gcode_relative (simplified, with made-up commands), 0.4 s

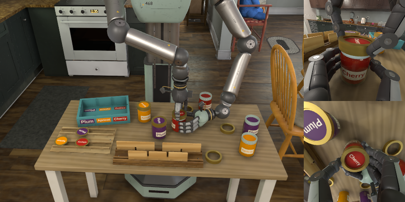R 420 110 903, -3 1 -100, -98 17 3, 64, tips 0 -39 144, 23 35 146, 0 42 147, -23 36 147. L 420 112 846, 33 -94 -8, -94 -34 1, 63, tips 0 42 145, 23 -38 147, 0 -39 147, -23 -39 147. Base. Camera 1536 79 1703, -83 -8 -55, -8 100 -2

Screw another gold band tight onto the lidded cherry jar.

T1 G91 G1 X-2.4 Y-0.9 Z-0.6 A0.2 B0.1 C-46.4 S49.1
T2 G91 G1 X0.0 Y0.0 Z0.0 A0.0 B0.0 C0.0 S48.4
